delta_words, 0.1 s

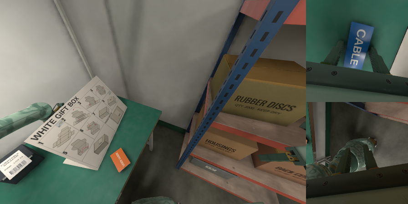R 412 405 122, -44 87 22, 90 43 8, 28. L -524 571 350, 4 98 18, 98 0 -22, 60. Base. Camera 586, 0 70 71, 100 0 0

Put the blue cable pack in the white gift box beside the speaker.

R right 0 L up 1 near 1 close 3 B500500500
